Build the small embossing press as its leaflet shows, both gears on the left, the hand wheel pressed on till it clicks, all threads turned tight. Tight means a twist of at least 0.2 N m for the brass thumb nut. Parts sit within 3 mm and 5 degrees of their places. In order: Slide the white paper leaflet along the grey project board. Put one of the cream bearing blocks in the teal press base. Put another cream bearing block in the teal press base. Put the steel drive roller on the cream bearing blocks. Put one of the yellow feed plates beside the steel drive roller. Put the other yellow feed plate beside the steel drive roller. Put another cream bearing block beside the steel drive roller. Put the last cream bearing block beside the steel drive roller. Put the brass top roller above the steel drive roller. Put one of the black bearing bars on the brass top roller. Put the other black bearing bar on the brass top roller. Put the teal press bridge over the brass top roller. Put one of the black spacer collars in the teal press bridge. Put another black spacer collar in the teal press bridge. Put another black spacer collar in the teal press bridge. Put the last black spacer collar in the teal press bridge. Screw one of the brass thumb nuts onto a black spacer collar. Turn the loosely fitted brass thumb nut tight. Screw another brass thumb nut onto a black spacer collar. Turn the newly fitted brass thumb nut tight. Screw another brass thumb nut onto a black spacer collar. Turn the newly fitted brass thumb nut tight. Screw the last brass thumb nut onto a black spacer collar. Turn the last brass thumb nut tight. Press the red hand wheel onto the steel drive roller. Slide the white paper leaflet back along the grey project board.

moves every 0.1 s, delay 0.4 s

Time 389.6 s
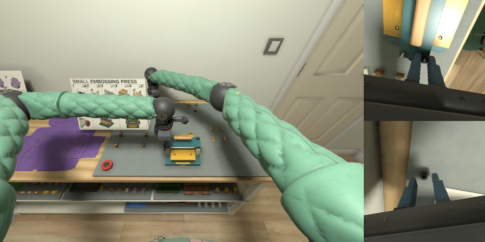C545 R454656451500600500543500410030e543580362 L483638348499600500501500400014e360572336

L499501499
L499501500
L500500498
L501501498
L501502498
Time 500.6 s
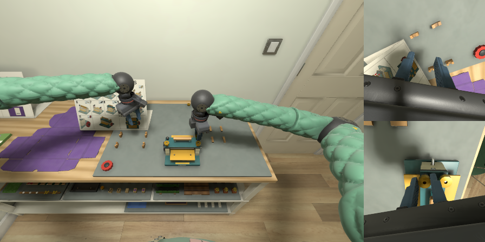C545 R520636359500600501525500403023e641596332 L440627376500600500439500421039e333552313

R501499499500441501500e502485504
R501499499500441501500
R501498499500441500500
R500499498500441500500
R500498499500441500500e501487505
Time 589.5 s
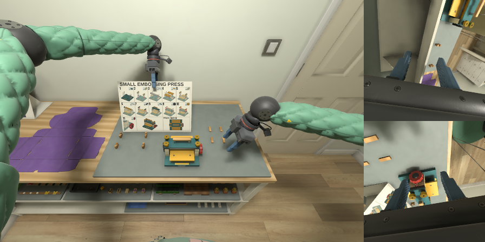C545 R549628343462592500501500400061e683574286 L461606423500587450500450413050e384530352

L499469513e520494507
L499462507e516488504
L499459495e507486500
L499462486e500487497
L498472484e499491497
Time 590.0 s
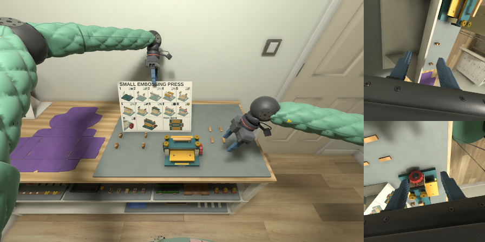C545 R549628342462592500501500400061e683574286 L461600427500587450500450413050e386528353

L498482489
L499492494
hold
hold
L499498499
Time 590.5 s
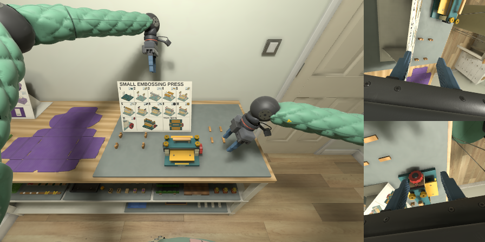C545 R549628342462592500501500400061e683574286 L461583424500587450500450413050e385519350

hold
hold
hold
hold
hold
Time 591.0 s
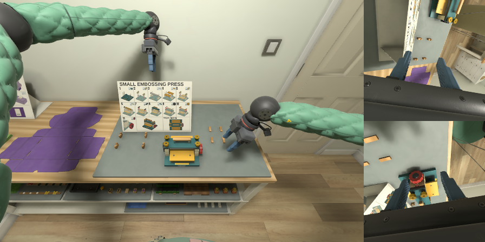C545 R549628342462592500501500400061e683574286 L461582423500587450500450413050e384518349

hold
hold
hold
hold
hold
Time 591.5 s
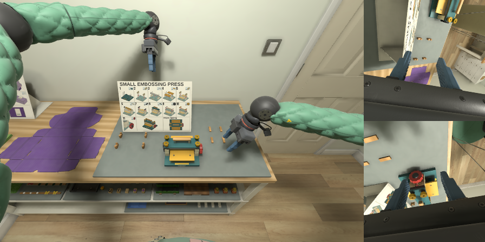C545 R549628343462592500501500400061e683574286 L461582423500587450500450413050e384518350

hold
hold
hold
hold
hold
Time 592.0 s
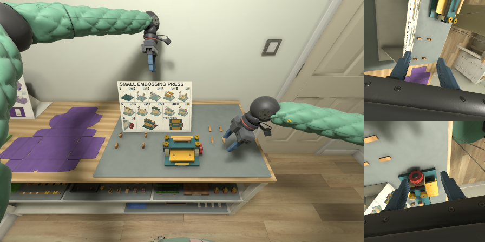C545 R549628342462592500501500400061e683574286 L461582423500587450500450413050e384518350

done
